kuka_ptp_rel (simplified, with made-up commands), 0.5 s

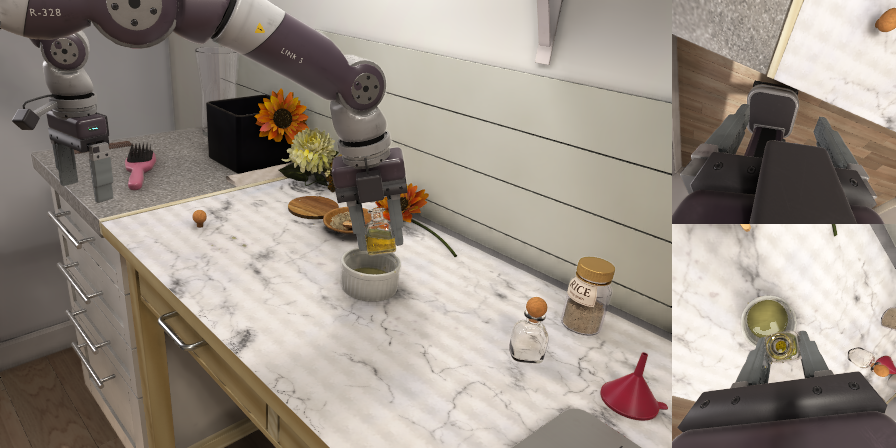R joints 32 62 14 41 -3 49 115, 579 -517 97, 18 -15 -97, 56 -80 23, 41. L joints -32 36 19 93 0 32 32, 412 -35 89, 0 0 -100, 0 -100 0, 94. Torso joints 711. Camera -58 -905 463, 73 53 -43, 61 -79 5

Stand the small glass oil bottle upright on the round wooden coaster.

R: PTP_REL {A1 -3.15, A2 -3.54, A3 3.30, A4 3.62, A5 19.08, A6 -4.82, A7 4.43}
R: GRIP(35.3)
